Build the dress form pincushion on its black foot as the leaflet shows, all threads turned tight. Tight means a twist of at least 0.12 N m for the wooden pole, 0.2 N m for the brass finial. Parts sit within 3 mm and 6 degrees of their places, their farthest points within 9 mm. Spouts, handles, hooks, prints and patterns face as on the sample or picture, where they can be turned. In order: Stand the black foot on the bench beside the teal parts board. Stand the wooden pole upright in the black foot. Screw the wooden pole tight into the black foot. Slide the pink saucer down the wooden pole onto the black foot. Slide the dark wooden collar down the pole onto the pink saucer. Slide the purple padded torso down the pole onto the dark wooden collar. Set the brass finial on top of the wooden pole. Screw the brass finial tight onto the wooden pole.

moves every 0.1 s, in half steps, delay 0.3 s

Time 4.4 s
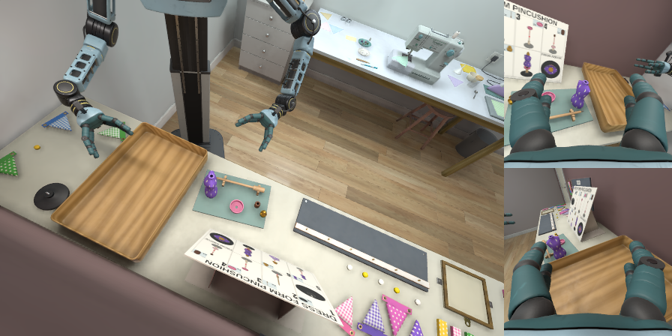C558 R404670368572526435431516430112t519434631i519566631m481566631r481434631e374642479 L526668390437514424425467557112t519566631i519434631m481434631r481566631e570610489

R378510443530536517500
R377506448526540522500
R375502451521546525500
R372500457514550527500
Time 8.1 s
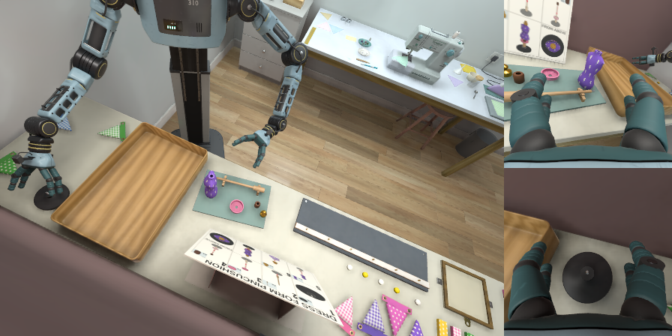C558 R339712339493560421400500509112t519434631i519566631m481566631r481434631e364664455 L526701390437514424425467557112t519566631i519434631m481434631r481566631e570642488

hold
L502500501
hold
hold
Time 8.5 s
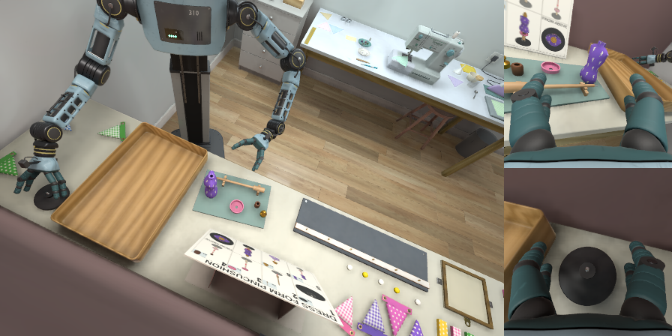C558 R339718339493560421400500509112t519434631i519566631m481566631r481434631e364671455 L526707390437514424425467557112t519566631i519434631m481434631r481566631e570649489

hold
R503510500
R503522500
R503532500
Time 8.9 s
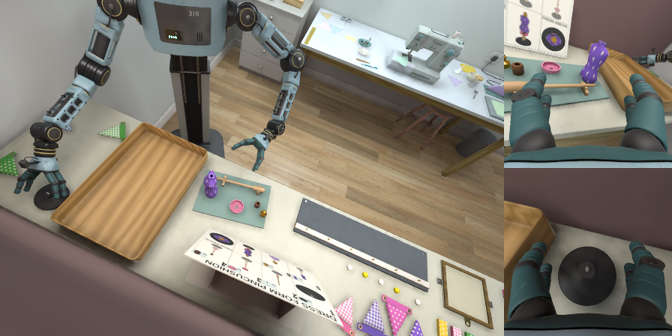C558 R339718339493560421400500509112t519434631i519566631m481566631r481434631e364672455 L526707390437514424425467557112t519566631i519434631m481434631r481566631e570649489

R502534501
R502530501
R500526503
R499518502
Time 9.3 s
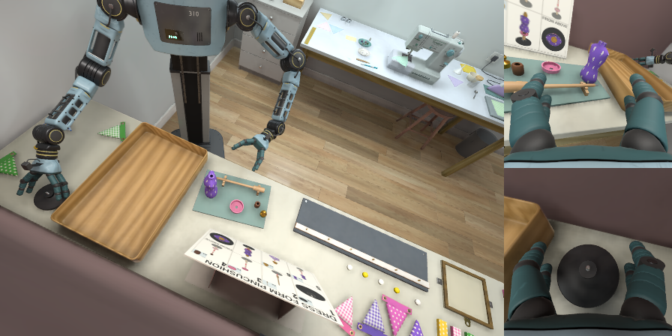C558 R339722338493561421400500509112t519434631i519566631m481566631r481434631e364671454 L526707390437514424425467557112t519566631i519434631m481434631r481566631e570649489

hold
hold
hold
hold
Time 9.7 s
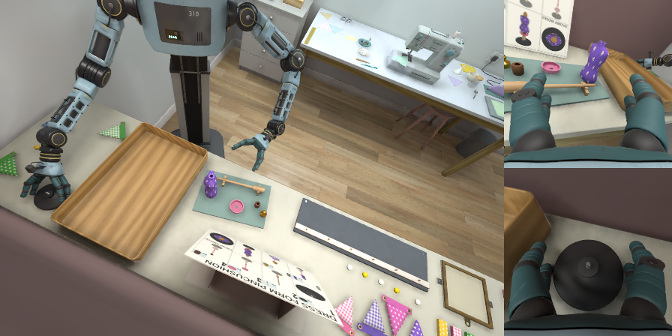C558 R340726338493560421400500509112t519434631i519566631m481566631r481434631e365671453 L526707390437514424425467557112t519566631i519434631m481434631r481566631e570649489

hold
R500498503
R502496504
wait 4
R499502502t500512500i500488500m500488500r500512500
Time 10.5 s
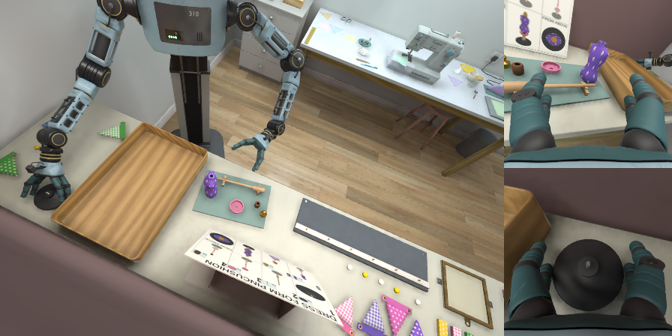C558 R340726338493560421400500509112t519434631i519566631m481566631r481434631e365671453 L526707390437514424425467557112t519566631i519434631m481434631r481566631e570649489

R499506502
R499508502t500511500i500489500m500489500r500511500
R500508503t500500501i500499501m500495502r500505502
Rt500509502i500484503m500478505r500522505
Rt500522501i500464500m500457502r500543502
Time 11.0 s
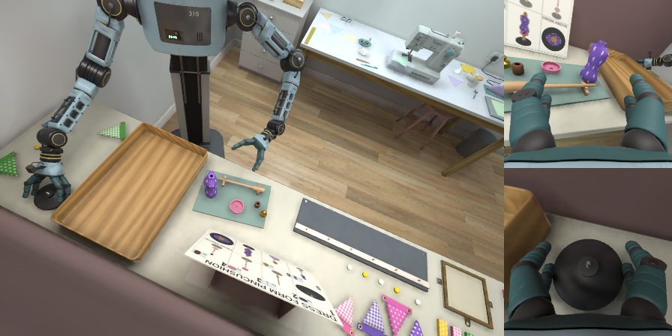C558 R340726338493560421400500509103t519441632i519560632m481562631r481439631e365671452 L526707390437514424425467557112t519566631i519434631m481434631r481566631e570649489

Rt500533499i500449493m500442496r500558496
Rm500442495
Rt500482498i500525498m500488500r500511500
Rt500474499i500540501m500488499r500511499
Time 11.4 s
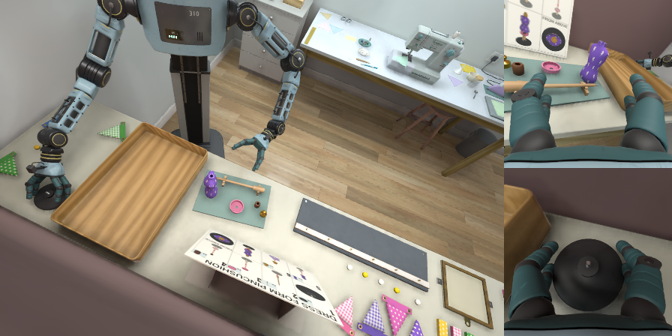C558 R340726339493560420400500509070t519455633i519541634m481560631r481440631e365671452 L526707391437514424425467557112t519566631i519434631m481434631r481566631e570649489

Rm500486499r500512499
Rm500483500r500515500
Ri500507499m500480501r500517501
Rm500478503r500519502
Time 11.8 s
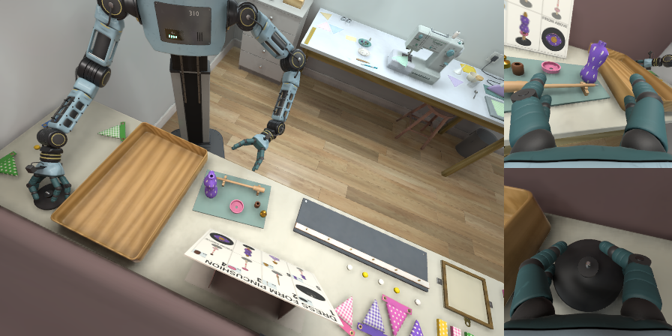C558 R339726338493560420400501509060t519457633i519533633m481561630r481440630e365671452 L526707390437514424425467557112t519566631i519434631m481434631r481566631e570649488

Rm500476503r500520502
Rm500474503r500522503
R500492503m500473503r500524503
R500470503m500471503r500526503
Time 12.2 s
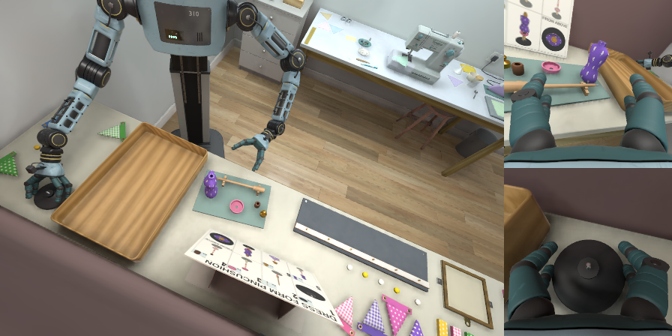C558 R339727338493560420400500509084t519450631i519550631m481561628r481440628e365671452 L526707390437514424425467557112t519566631i519434631m481434631r481566631e570649489

R502444504500494500500m500469503r500528503
R506414508497484500500m500467503r500529503
R519394524497470500500m500466502r500532503
R542388543497456500500m500465502r500534502
R562388557499446502500m500463501r500536502
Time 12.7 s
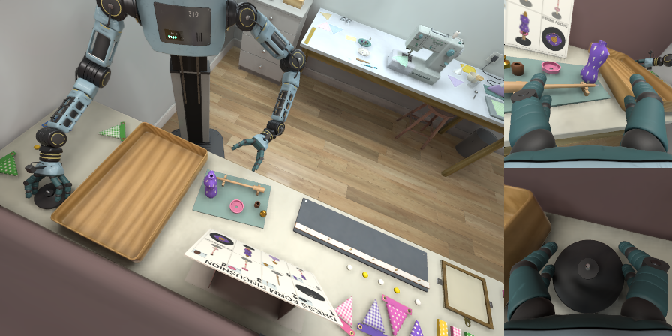C558 R340725338494561421400500508084t519450631i519550631m481559629r481440628e365671453 L526708390437514424425467557112t519566631i519434631m481434631r481566631e570649489

R576392565500440500500m500461501r500538501
R585394567500438500500m500460500r500540501
R587398567498438499500m500458500r500541501
R590398564498440499500m500457499r500543500 L502500504
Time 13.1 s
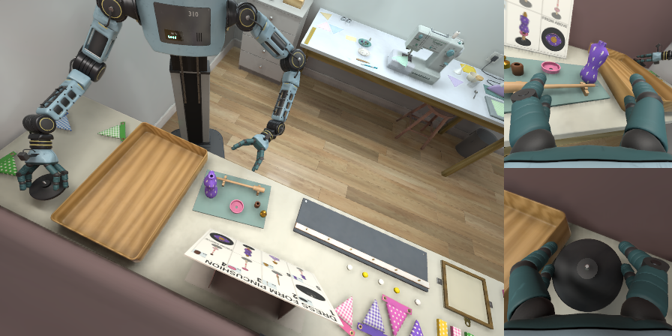C558 R344709343508560421401500489085t519450631i519550631m481559629r481440629e357670462 L526707390437514424425467557112t519566631i519434631m481434631r481566631e571649489

R594400559498444499500m500456498r500545499
R599400553500448500500m500455498r500547499e469472500
R604402547500452500500m500453497r500548498e475472490
R608408542501454498500m500454496r500539497e479474478
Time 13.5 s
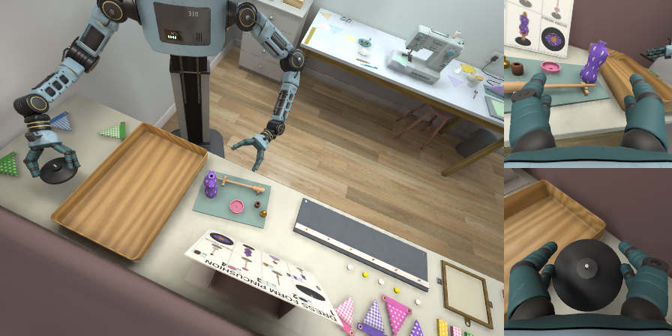C558 R358694353533560427409500458085t519450631i519550631m481558630r481440629e350667469 L526707390437514424425467557112t519566631i519434631m481434631r481566631e570649489

R611416535501458498500m500505500r500489500
R609420528501460498500m500528503r500471502
R605424524501464498500m500532503r500471502
R593432522501468498500m500522500r500482500
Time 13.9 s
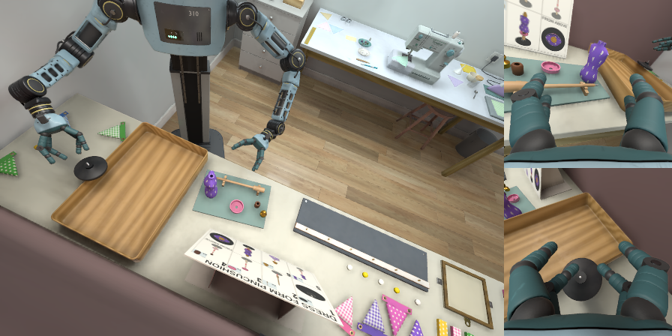C558 R374679361551560439423499436085t519450631i519550631m481518629r481481629e346663469 L526707391437514424425467557112t519566631i519434631m481434631r481566631e570649489

R579442521501474498500r500491499
R557456516500480500500
R532474511
hold
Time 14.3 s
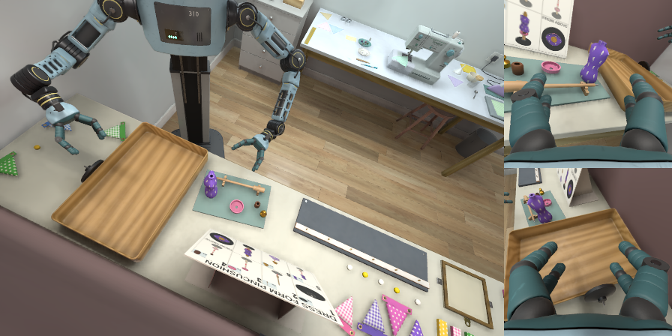C558 R390668364561560449436500423085t519450631i519550631m481543632r481456632e345660463 L526708390437514424425467557112t519566631i519434631m481434631r481566631e570649489

R505496504m500501500
hold
hold
R480512502501500496500t500494500i500506500m500506500r500494500
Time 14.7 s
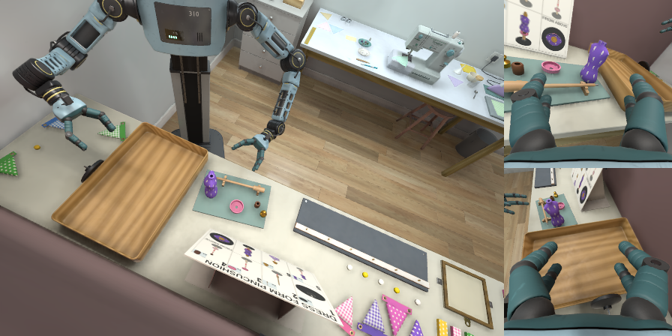C558 R399661367566561456444500417085t519450631i519550631m481550631r481450631e345659459 L526708390437514424425467557112t519566631i519434631m481434631r481566631e570649489

R459526505504500493500t500485500i500516500m500516500r500484500
R435544506505498488500t500486500
R418556508504498485500
R407564506506498484500r500497500
R401570507506500484500t500499500
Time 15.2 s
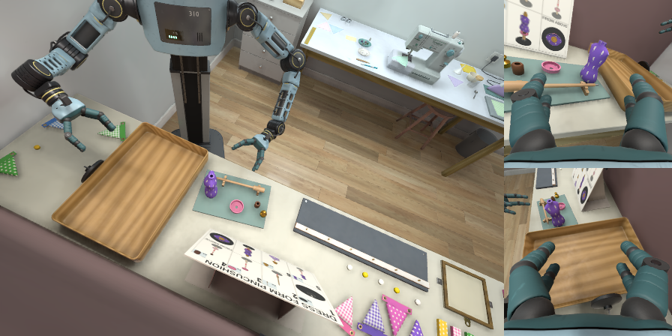C558 R397663367567560456445501417098t519443632i519557631m481556632r481443631e345659460 L526708390437514424425467557112t519566631i519434631m481434631r481566631e570649489

R398572507507500482500
R398576507505500481500
R406582508505498481500
R417590507505498481500
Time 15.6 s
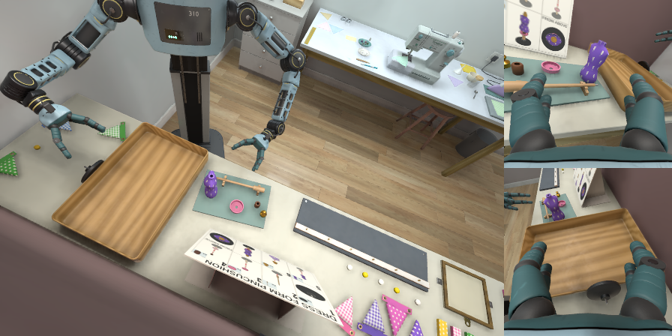C558 R383672368573555459446508416112t519434631i519566631m481566631r481434631e345661464 L526708390437514424425467557112t519566631i519434631m481434631r481566631e570649489

R437602505507498482500
R456610503507498485500
R479608501506500487500
R494600501505500488500
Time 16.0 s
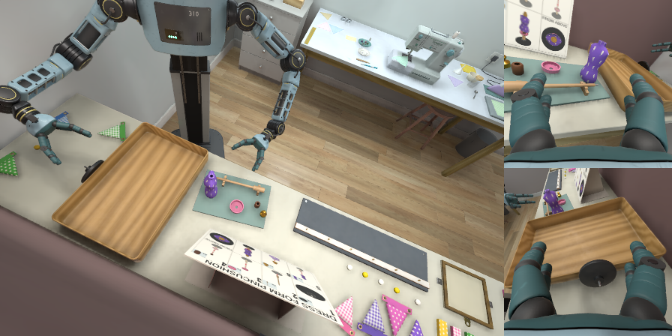C558 R368685369579547461449517416112t519434631i519567631m481566631r481434631e347662463 L526708390437514424425467557112t519566631i519434631m481434631r481566631e570649489

R502582501505500491500
R504564501504500493500
R502538501503500497500
R502520501
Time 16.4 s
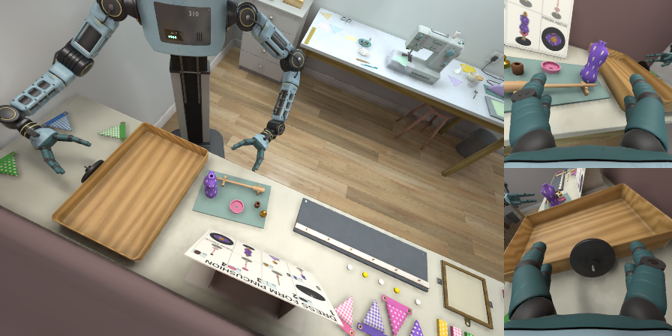C558 R362700369583541463451523416112t519434631i519567631m481566631r481434631e351662455 L526708390437514424425467557112t519566631i519434631m481434631r481566631e570649489

hold
hold
hold
hold
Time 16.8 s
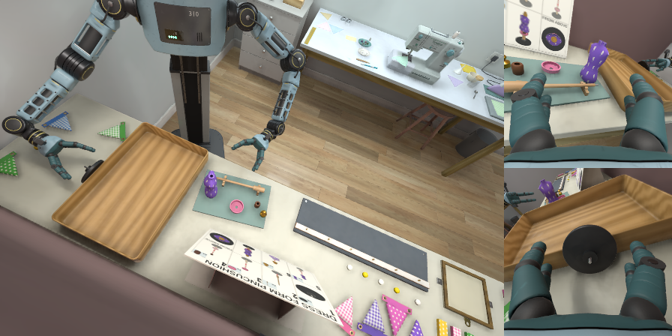C558 R363710368585538464452527416112t519434631i519567631m481566631r481434631e354661449 L526708390437514424425467557112t519566631i519434631m481434631r481566631e570649489

R507514501
R513528497
R524536493
R528534492498500499500
R532526490
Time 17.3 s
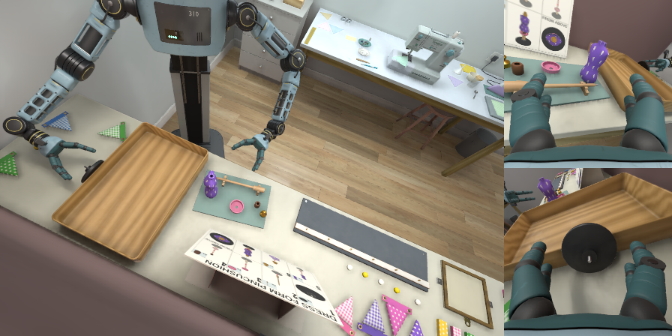C558 R363712368585539464452527416112t519434631i519567631m481566631r481434631e354661448 L526708390437514424425467557112t519566631i519434631m481434631r481566631e570649489

R535520490
R532514490
R528510492
R517506496
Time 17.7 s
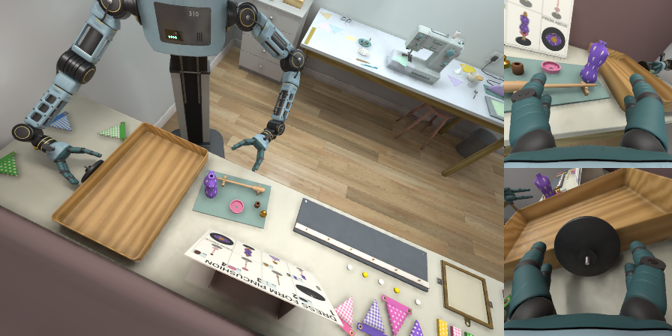C558 R367717367585538464452527416112t519434631i519567631m481566631r481434631e358659443 L526708390437514424425467557112t519566631i519434631m481434631r481566631e570649489

hold
hold
hold
R504500501
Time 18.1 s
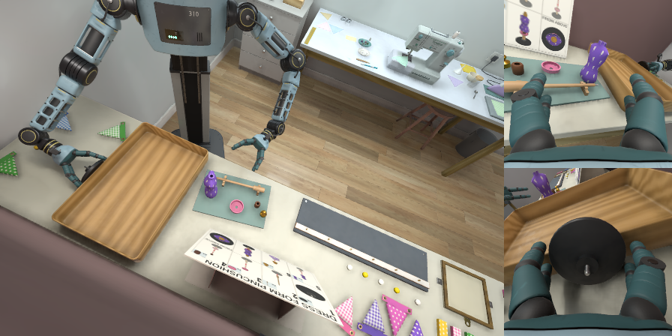C558 R371719365585538464452527416112t519434631i519567631m481566631r481434631e360660441 L526708390437514424425467557112t519566631i519434631m481434631r481566631e570649489

R506500499
hold
R504500501
hold
hold
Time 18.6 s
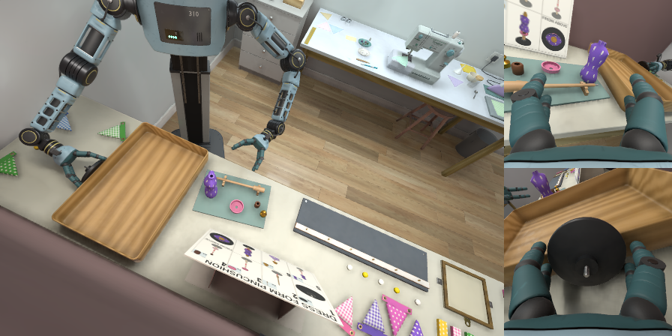C558 R372719365585538464452527416112t519434631i519567631m481566631r481434631e360659440 L526708390437514424425467557112t519566631i519434631m481434631r481566631e570649489

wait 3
R500496503t500512500i500488500m500488500r500512500
Rt500508502i500487504m500487504r500513504
R500496503t500502499i500497500m500497499r500503499
R500496503t500504501i500493502m500494502r500507502
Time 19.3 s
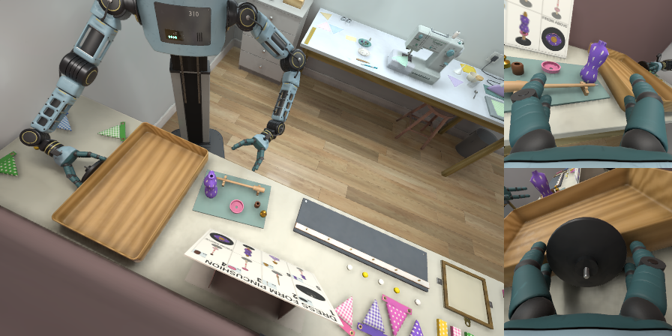C558 R372720364585538464452527416112t519434631i519567631m481566631r481434631e361659440 L526708390437514424425467557112t519566631i519434631m481434631r481566631e570649489

Rt500519502i500471502m500471502r500529502
Rt500533502i500450498m500450499r500550499
Rt500536500i500443494m500443495r500556495
Rm500443494
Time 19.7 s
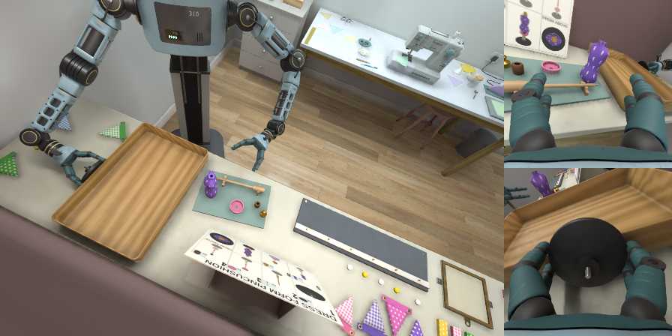C558 R372720364585538464452527416104t519440632i519560632m481560632r481440632e361660440 L526708390437514424425467557112t519566631i519434631m481434631r481566631e570649489

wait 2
R497486503
R496474505499500502500
R495454506497500503500
R495434509496498505500
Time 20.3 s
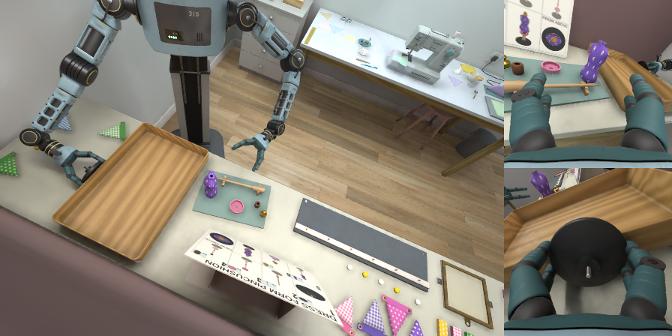C558 R372719364585538464452527416098t520444632i519558632m481558632r481443632e361660441 L526708390437514424425467557112t519566631i519434631m481434631r481566631e571649489

R496412515495498506500
R496400517494498508500
R505390519492498506500e463504563
R515386520492498509500e464500559
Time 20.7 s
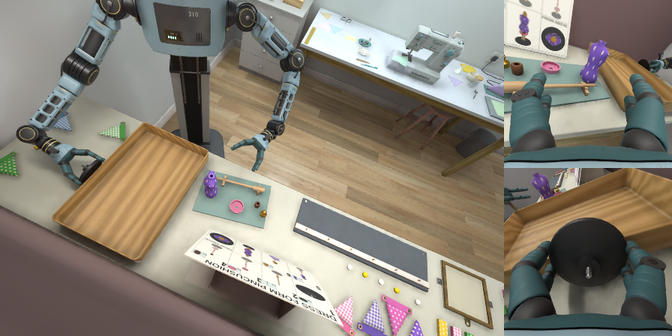C558 R371715365584540464452526416098t519444632i519558632m481558632r481443633e358664448 L526708390437514424425467557112t519566631i519434631m481434631r481566631e571649489

R536388522491496511500e471500554
R556394526491496511500e478502549
R576408527490496512500e487504544
R588418529488496511500e492504538
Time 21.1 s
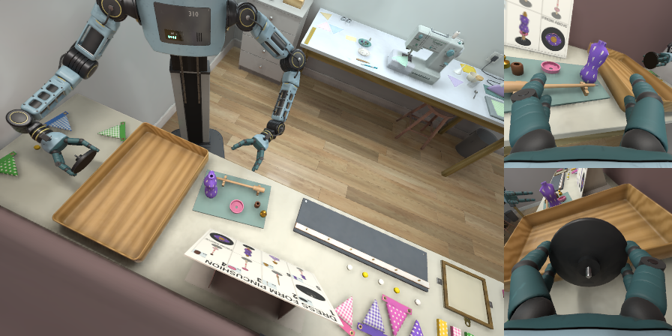C558 R371700367583542463451521415098t519444632i519558632m481558632r481443633e353666459 L526708390437514424425467557112t519566631i519434631m481434631r481566631e571649489

R596428528488496511500e497504529
R599432527491496511500e498504522
R599436527491496511500e498502512
R595436526491496511500e497500503
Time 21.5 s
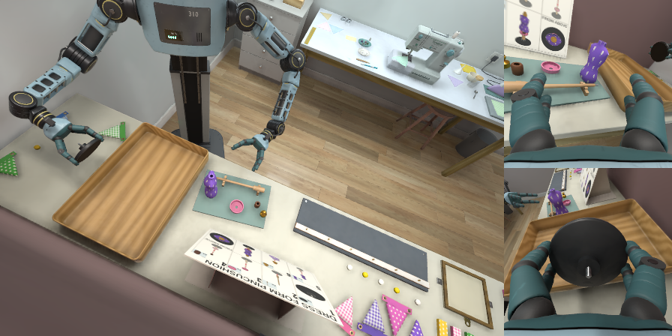C558 R381685370580547462451514414098t519444632i519558632m481558632r481443633e350666467 L526708390437514424425467557112t519566631i519434631m481434631r481566631e571649489

R586442524492496509500e498498496
R576448521491498508500e499496492
R563456518492498506500
R550462515493498505500
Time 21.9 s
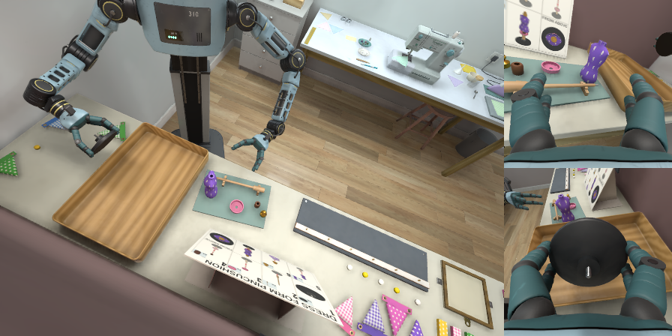C558 R397676374577551461452507413098t519444632i519558632m481558632r481443633e349666470 L526708390437514424425467557112t519566631i519434631m481434631r481566631e571649489

R531474513
hold
hold
hold
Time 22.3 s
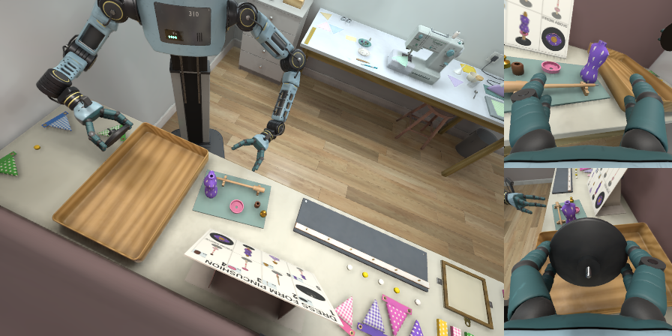C558 R408669376575553460453501412098t519444632i519558632m481558632r481443633e349666469 L526708390437514424425467557112t519566631i519434631m481434631r481566631e570649489

hold
B501502500
L500498503 B503508500
Rt499535500i501444494m501442494r501554495 B507517500
B512526500
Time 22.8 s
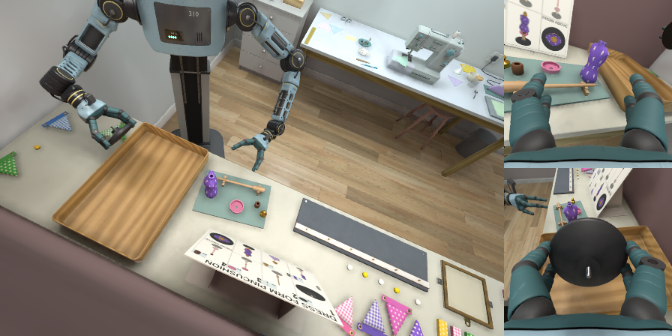C558 R410668377575553460453500412098t519444632i519558632m481558632r481443633e349666468 L526708390437514424425467557112t519566631i519434631m481434631r481566631e570649489

B516534500
Ri501444494m501442494r501554495 B519542500
Ri501444494m501442494r501554495 B522549500
Ri501444494m501442494r501554495 B524555500
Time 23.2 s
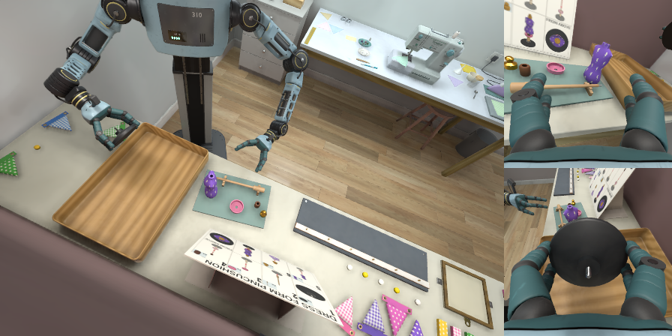C558 R415668376575552460453500412098t519444632i519558632m481558632r481443633e355666466 L531707389437514424425467557112t519566631i519434631m481434631r481566631e577649487

Ri501444494m501442494r501554495 B526560501
Ri501444494m501442494r501554495 B528564501
Ri501444494m501442494r501554495 B529566500
R503494503i501444494m501442494r501554495 B530566500
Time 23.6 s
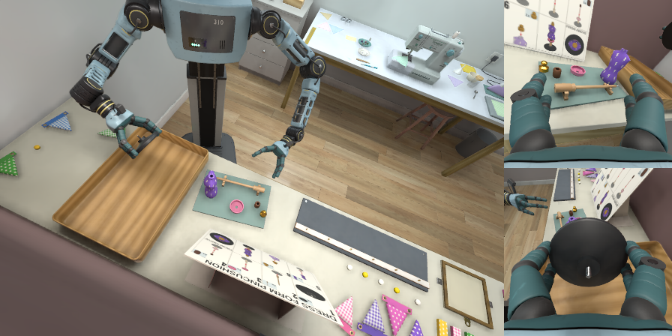C558 R436668369575553460453500412098t519444632i519558632m481558632r481443633e376666461 L552707383437514424425467557112t519566631i519434631m481434631r481566631e597649481

Ri501444494m501442494r501554495 B530566500
Ri501444494m501442494r501554495 B529565500
Ri501444494m501442494r501554495 B527562500
Ri501444494m501442494r502554495 B526558501
